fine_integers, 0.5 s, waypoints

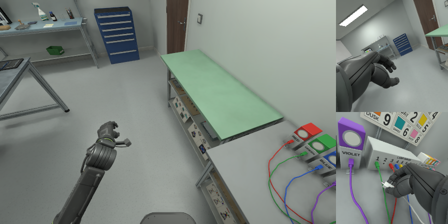R 155 -646 926, 18 -26 -95, -38 -91 18, 7, tips 13 29 104, 19 49 105, 4 48 105, -8 36 47, -18 35 42. L 465 237 1015, 52 -3 -85, -76 -47 -45, 21, tips 12 -23 104, 20 -56 105, 6 -56 105, -8 -34 55, -18 -33 50. Base. Head 0 48. Camera 130 -1 1514, 67 0 -74, 0 -100 0
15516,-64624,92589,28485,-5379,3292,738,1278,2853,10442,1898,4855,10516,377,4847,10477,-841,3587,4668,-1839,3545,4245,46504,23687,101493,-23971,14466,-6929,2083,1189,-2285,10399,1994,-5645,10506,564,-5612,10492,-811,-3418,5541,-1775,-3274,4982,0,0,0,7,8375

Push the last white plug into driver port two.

12912,-67572,92607,26595,-11643,2803,0,1566,5262,9348,1700,3467,9952,440,3743,9895,-886,3533,4722,-1799,3499,4285,46482,23684,101497,-23965,14464,-6920,2108,1203,-2292,10401,1991,-5641,10508,562,-5608,10495,-813,-3424,5548,-1752,-3265,4961,-2,19,1,14,8374
